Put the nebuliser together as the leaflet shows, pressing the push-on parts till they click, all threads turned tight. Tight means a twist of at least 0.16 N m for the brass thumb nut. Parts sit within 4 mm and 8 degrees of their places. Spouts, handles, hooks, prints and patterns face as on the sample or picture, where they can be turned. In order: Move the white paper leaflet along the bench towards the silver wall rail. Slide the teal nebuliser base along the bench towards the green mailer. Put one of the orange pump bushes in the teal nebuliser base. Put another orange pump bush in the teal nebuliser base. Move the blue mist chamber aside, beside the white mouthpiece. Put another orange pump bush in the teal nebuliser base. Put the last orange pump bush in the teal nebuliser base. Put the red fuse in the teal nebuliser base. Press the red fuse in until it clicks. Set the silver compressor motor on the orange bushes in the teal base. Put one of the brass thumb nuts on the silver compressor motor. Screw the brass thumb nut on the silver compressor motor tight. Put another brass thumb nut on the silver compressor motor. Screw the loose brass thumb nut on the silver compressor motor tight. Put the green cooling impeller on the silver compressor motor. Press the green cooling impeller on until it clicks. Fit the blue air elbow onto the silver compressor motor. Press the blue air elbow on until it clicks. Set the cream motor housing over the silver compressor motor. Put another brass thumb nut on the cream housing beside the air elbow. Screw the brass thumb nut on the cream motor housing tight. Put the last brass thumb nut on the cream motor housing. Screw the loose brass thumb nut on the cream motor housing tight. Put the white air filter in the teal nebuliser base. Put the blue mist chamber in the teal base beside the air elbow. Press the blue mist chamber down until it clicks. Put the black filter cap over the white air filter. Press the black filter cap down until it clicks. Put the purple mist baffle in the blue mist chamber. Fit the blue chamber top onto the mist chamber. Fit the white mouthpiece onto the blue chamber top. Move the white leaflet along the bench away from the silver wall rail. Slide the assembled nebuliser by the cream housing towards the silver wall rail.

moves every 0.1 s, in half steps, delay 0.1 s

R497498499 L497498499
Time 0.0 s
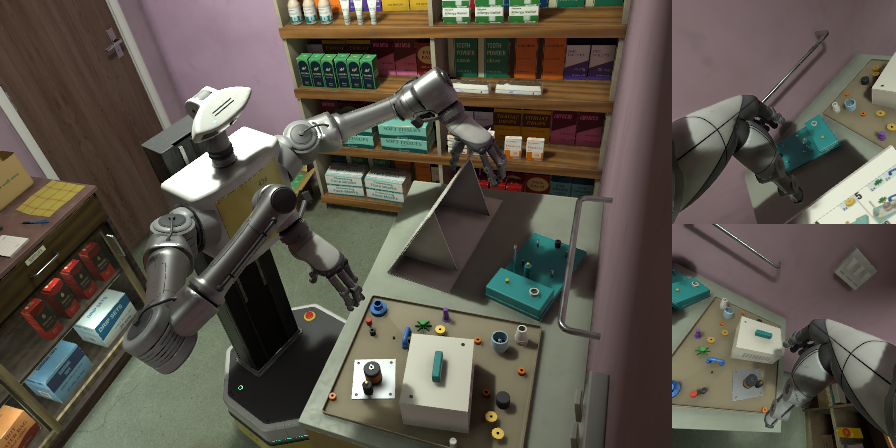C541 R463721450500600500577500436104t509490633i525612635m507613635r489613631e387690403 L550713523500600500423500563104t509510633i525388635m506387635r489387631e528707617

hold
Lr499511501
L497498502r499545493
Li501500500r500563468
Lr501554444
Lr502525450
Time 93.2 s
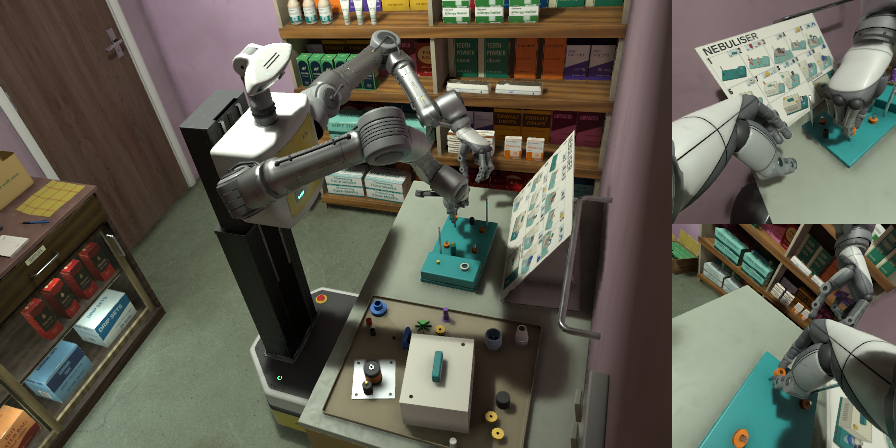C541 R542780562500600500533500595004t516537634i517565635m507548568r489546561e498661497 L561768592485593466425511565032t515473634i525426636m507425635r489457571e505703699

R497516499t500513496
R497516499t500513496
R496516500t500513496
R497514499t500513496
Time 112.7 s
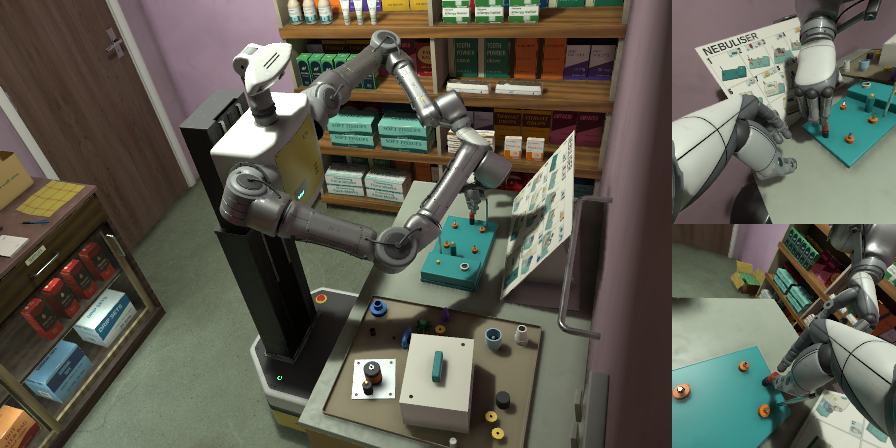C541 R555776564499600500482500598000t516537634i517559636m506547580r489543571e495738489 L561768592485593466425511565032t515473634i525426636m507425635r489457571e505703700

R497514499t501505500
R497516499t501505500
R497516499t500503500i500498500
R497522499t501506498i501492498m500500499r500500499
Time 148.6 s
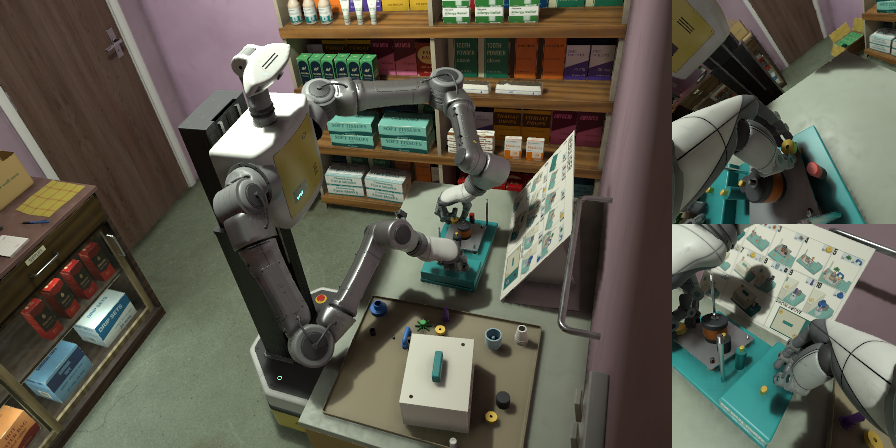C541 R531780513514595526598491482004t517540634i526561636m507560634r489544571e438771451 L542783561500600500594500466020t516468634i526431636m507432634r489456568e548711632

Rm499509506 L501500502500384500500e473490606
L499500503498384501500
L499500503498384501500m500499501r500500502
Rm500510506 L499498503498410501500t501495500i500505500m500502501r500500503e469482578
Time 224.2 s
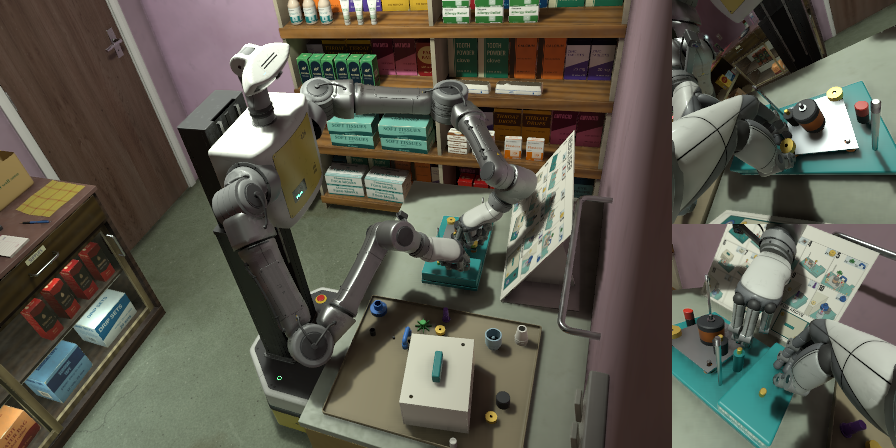C541 R533780513514595526598489485007t517539634i526561636m507562635r489543571e438771452 L552783534501600500599499514022t516466634i526428636m507428635r489455563e548712609

Rt499492502 L500500504498390501500
L499500503498390501500i500501499
Rt499493502m500518508 L499502503498396501500e492470586
L499500503498406501500
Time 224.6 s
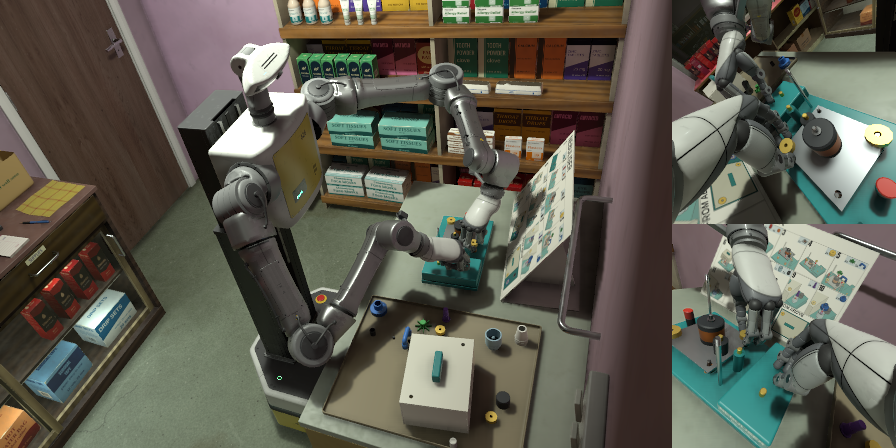C541 R533780513514595526598489485007t517539635i526561636m507563635r489543571e438771452 L552783535501600501562498579021t516466634i526428635m507429635r489455563e548708630

L498498501498416501500t500501500i500499500r500501508e490480555
Rt499493501m500518507 L496500500496444501500t500499500i500499500m500503500
L496500500m500504500
Rm501517507 Li500499500
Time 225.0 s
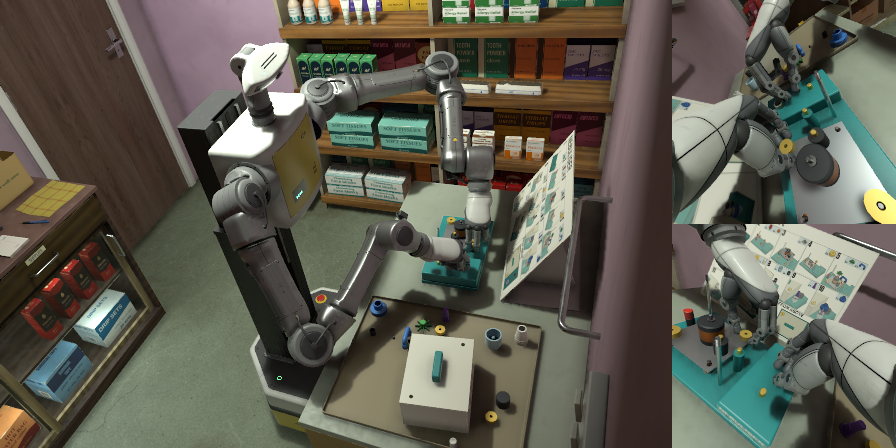C541 R533780513514595526598489485007t517539635i526561636m507562636r489543571e438771452 L551783535500600501518500598021t516466634i526427635m507430635r489457570e547704641

Rt499494501 L498500501499504498500t500498499i500501500m500500499
L500502500499528498500t500496499i499502500m500500499r500500497
L502502499500558500500t500496499m500501499e506514470
Rt499495501 L501500497500582500500t500496500i500502500r500500497e507540450
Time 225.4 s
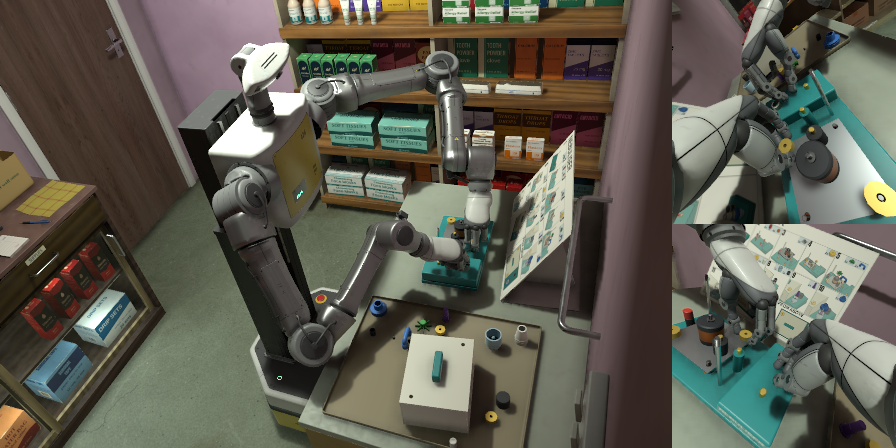C541 R533780513514596526598489485007t517539634i526561636m507562635r489543571e438771452 L551783536501600500530500596019t516464633i525428635m507430635r489456570e547704641

Rm500517507 L499500498501596502500t500496499i500503499m500503499r500500497
Rt499496501 L497500497501604502500t500495498i500504499r500500497
L497500497501606502500t500493498m500504499r500500497
L497500497500606500500t500491498m500504499r500499497e503510392
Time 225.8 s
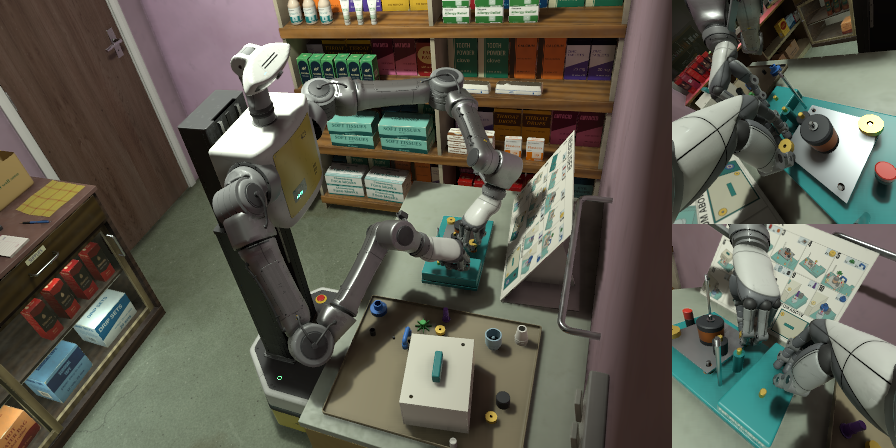C541 R533780513514595526598489485007t517539634i526561636m507562635r489543571e438771452 L552783535500600500577500564018t516464634i526429635m507431635r489456566e548711629

Rt499497501 L497500499502606499500t501489497r500499497
L497500499502592499500t500493498m500502499r500500499
L497500499502550499500t500499499i500499500m500500499r500501501
Rt500498501 L498500501502498499500t500500499m500499500r500501502
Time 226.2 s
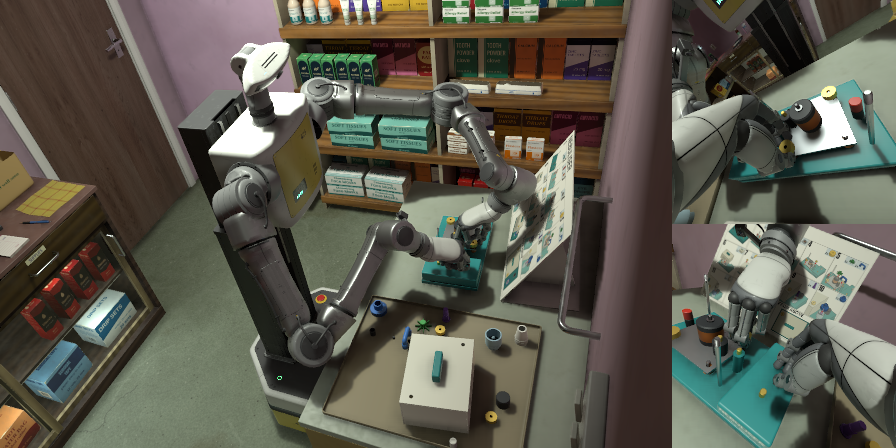C541 R533780513514595526598489485007t517539634i526561636m507562635r489543571e438771452 L551783535499600499600501498018t516465634i525430635m506432634r489455563e548713609

Rm500516507 L501502502504446499500t500500499i500498500m500498500e504494545
L503502503502410499500t500499500i500498500m500498501
L503502503502394499500i500499500m500498500
L503500503500392500500i500501500e497486608
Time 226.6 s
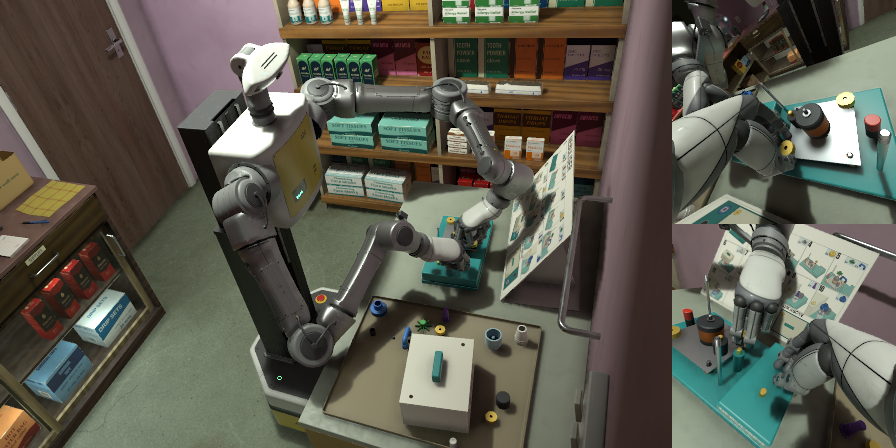C541 R533780513514595526598489486006t517539635i526561636m507562636r489543571e438771452 L551783535500600500595500532023t515468634i525428634m506430634r489456565e548713615

Rm500515507 L501500502500392500500i500502500
L503500501499394498500
L501502502497400499500
Rt500498500 L500500500496412500500i500497501m500499501r500500507e488490560
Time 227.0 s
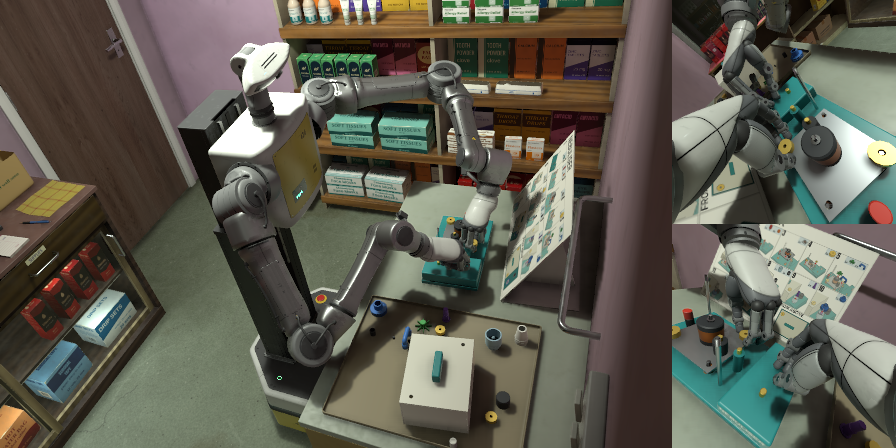C541 R533780513514595526598489486006t517539635i526561636m507562636r489543571e438771452 L551783536501600502548498588021t516467634i526429635m506429634r489456565e548709634

Rm500514507 L497498499496444501500t500498500m500503501
Li500499500m500499500r500500505
Lt500495499i500503499m500502499r500500499
L499500498497506499500t500493498i499505499m500502498r500500497
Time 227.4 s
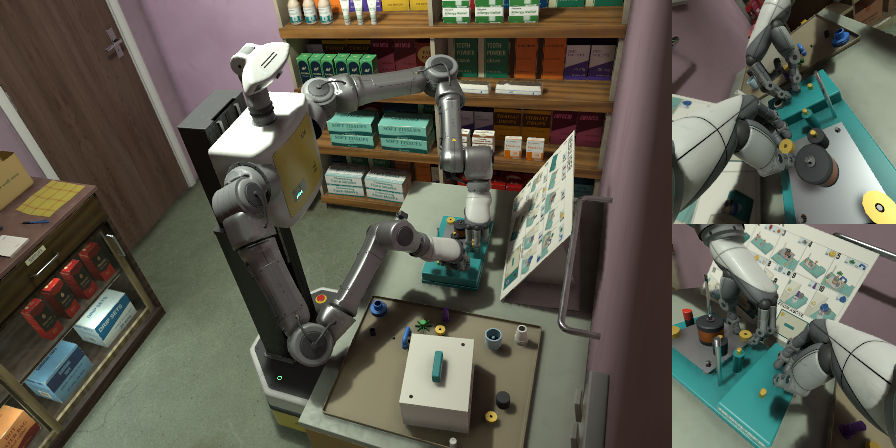C541 R533780513515595526598489486007t517539634i526561636m507562635r489543571e438771452 L551783536500600501517499598021t516466634i526427635m506429635r489457571e546707642

Rt500500501 L502502499499532498500t500496499i500502500m500501500r500500497
L502502499500564500500t500496499i500501500m500502500r500500497
L500500496500586500500t500496499i500503500r500500497
L499500496500598500500t500494498i499504499m500504499r500500497
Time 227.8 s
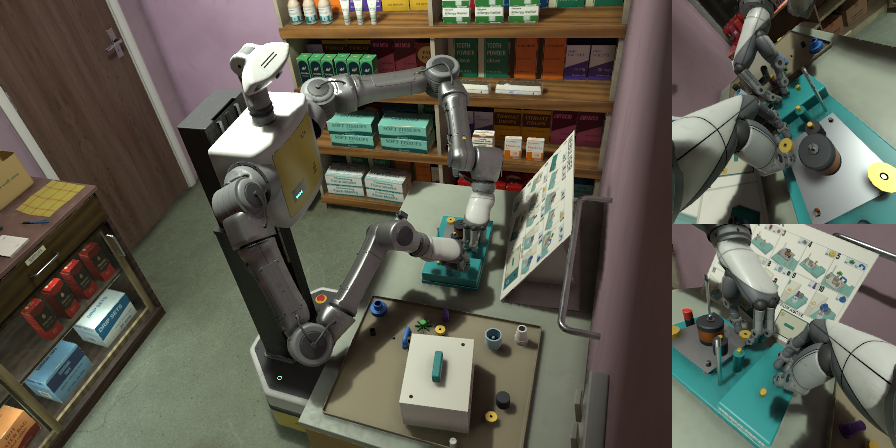C541 R533780513515595526598489485006t517540635i526561636m507562636r489543571e438771452 L551783536501600500545500589019t516464634i526429635m506429635r489457567e547706639

L499500496501606502500t500493498r500500497
Rt500500499 L499500496501608502500t500491497m500504498r500499497
Rm500513506 L499500496501608502500t500490497i500504499m500504498r500499497e501514389
L497500499502606499500t500489497i500503499
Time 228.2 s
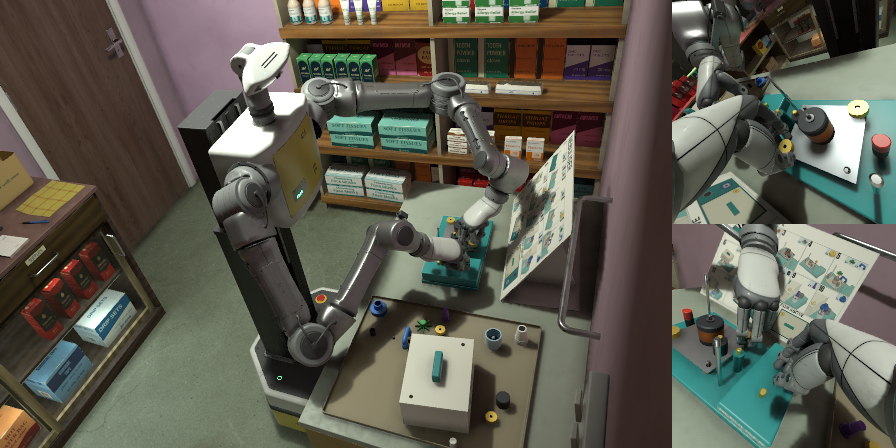C541 R533780513514595526598489485006t517539635i526561636m507562635r489543571e438771452 L552783535500600499593500536018t516465634i525431635m506430634r489456563e548712623

L497498499502582499500t500495499i500501500m500502500
Lt500501500i500499500m500500501r500501502
Lm500499500
Li500498500m500499500
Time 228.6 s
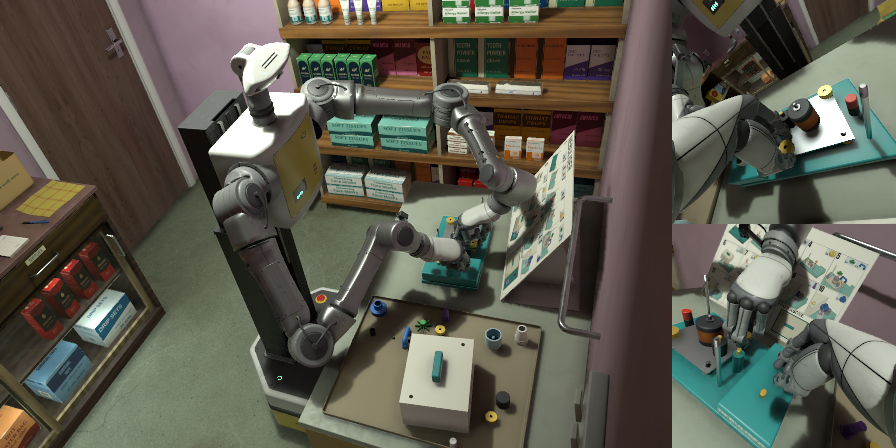C541 R533780513515595526598489486006t517540634i526561636m507561635r489543571e438771452 L551783535500600499600500492019t516466634i525431635m506430635r489456562e548713608

L500500500502500499500t500500499m500498499
Rt500500501 Lm500499500
Rm500514508 Lt500499500i500501500
L500500500500478500500t500499500e503494518
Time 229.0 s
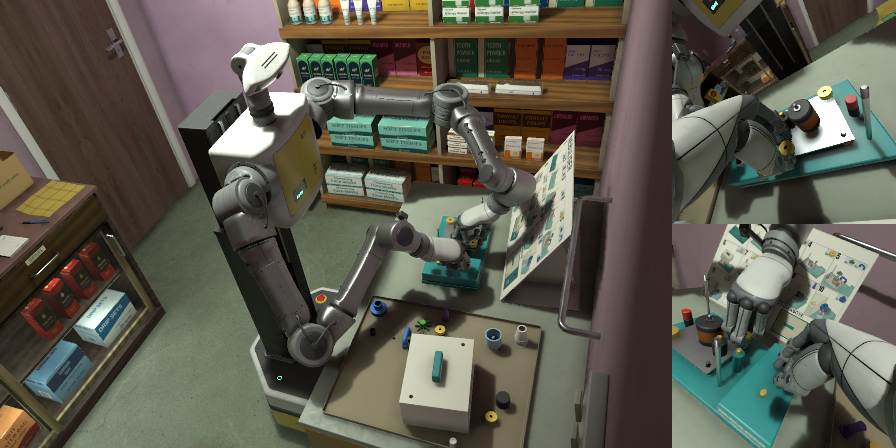C541 R533780513515595526598489485005t517540634i526561636m507562635r489543571e438771452 L551783535500600500600500492023t516468633i525429635m506429634r489457564e548713607

Rm500514507 L500500500500438500500
L499500503502406499500t500498500
Rt500499500 L500500504500394500500e502492602
L500500504498392501500
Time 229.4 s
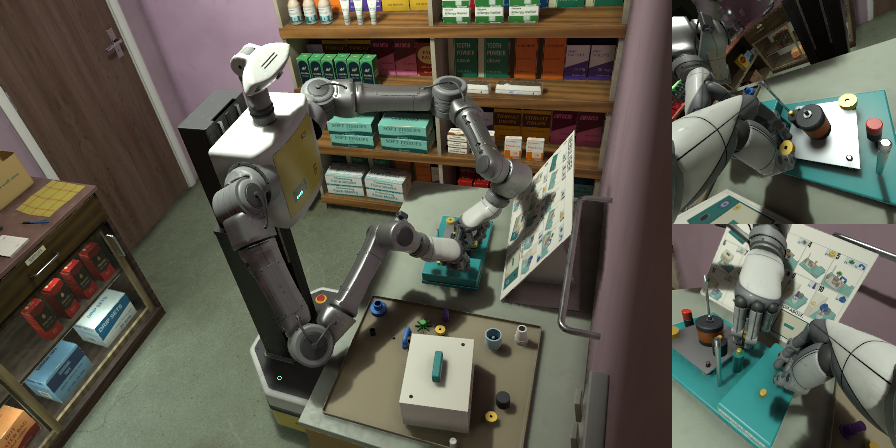C541 R533780513515595526598489485005t517541635i526561636m507562635r489543571e438771452 L551783535501600501593499536022t516468634i525430635m506429635r489457564e548712617

L499500503498392501500
Rt500499500 L499502503498398501500t500498499e491472580
Rt500498500 L501502502498406501500t500500499
L498500501498418501500t500500501i500498501r500500507e489496551
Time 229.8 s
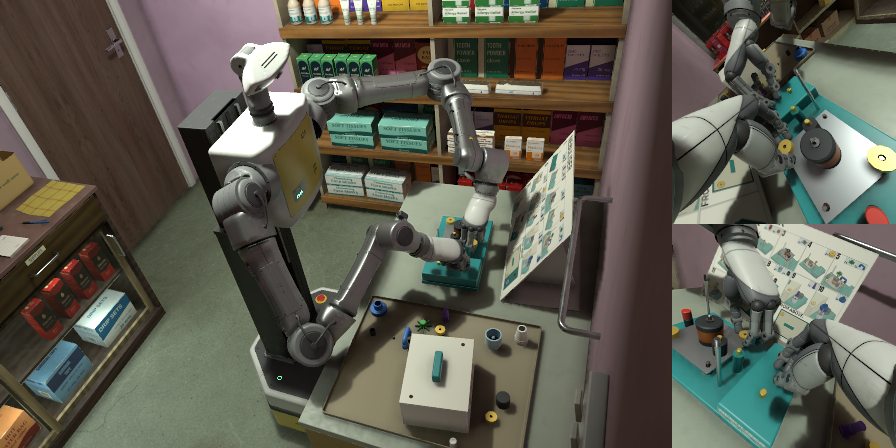C541 R533780513515595526598489485005t517540634i526561636m507562635r489543571e438771452 L551783536501600501545498589021t516466634i526430635m506429635r489457564e547707636

L497498499496448501500t500499501m500504501
hold
L499500498497498499500i500502500m501500500
L500502500499508498500t500495498i500504499m500501498r500500499
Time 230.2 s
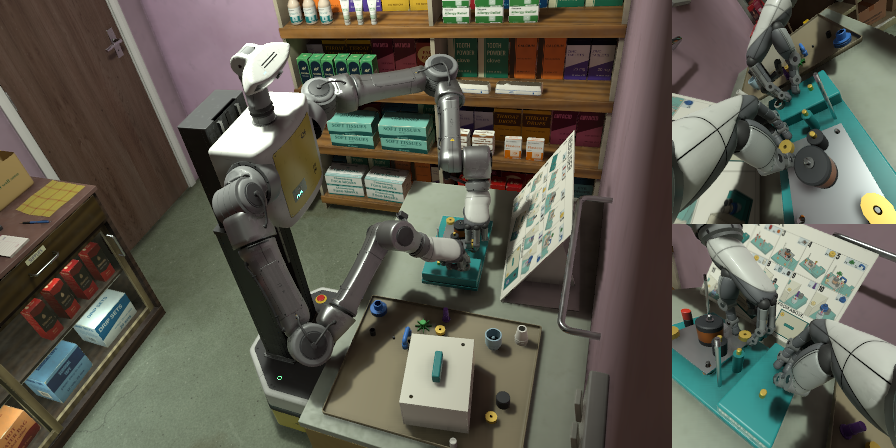C541 R533780513515595526598489485005t517540634i526561636m507561635r489543571e438771452 L551783536500600500516500599021t516466635i525428636m506430636r489457571e546707643

L502502499500536500500t501491497i500505498m500502497r500500497
Rm500514507 L502502499502568499500t500493498
Rt500499501 L500500496500588500500t500493498i499505499m500506499r500500497
L499498496500600500500t500492498i499506499r500500497
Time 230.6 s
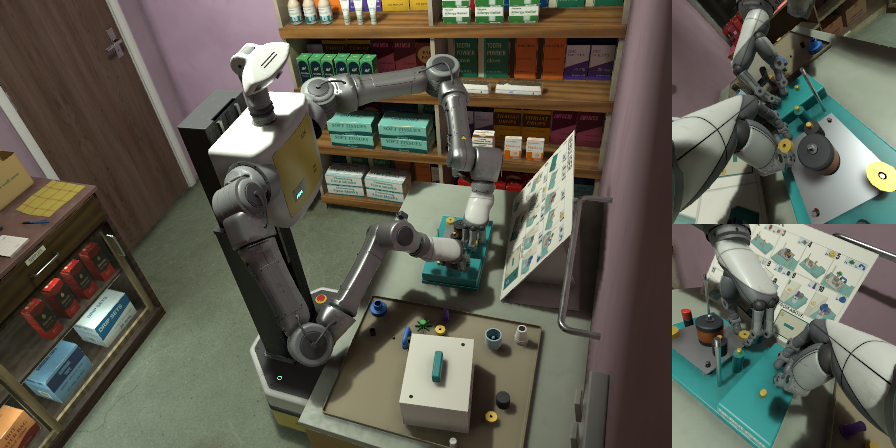C541 R533780513515595526598489485005t517540634i526561636m507561635r489543571e438771452 L551783536501600500538499592018t516464633i526430635m507429634r489457569e547705639

L499498496499606503500t500490497i499506499m500506499r500500497
L499498496501608502500t501489497r500500497
Rm500513507 L499498496501608502500t501488497r500499497e502512386
L496500495502606499500t501489497
